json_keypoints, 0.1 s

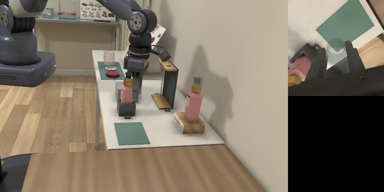R 549 -290 137, 0 -1 -100, -19 -98 1, 33. Base. Camera 533 -1089 464, 5 92 -39, 100 -1 9
{"arm": {"points": [549.0, -289.0, 256.6, 554.4, -263.8, 136.4, 544.1, -316.3, 136.9]}, "base": [0.0, 0.0, 0.000]}

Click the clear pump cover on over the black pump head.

{"arm": {"points": [537.9, -242.9, 294.9, 539.6, -233.5, 174.9, 535.7, -253.4, 175.0]}, "base": [-0.2, -0.1, 0.000]}
